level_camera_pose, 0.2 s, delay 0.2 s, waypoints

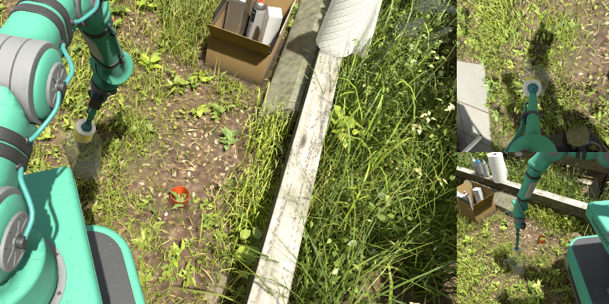R -276 1026 812, -32 94 7, 94 33 -13, 0. Camera 1257, 12 79 60, 99 -15 0
R431756453468594507594533487000

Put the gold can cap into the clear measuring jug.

R425769454490599502598510486000
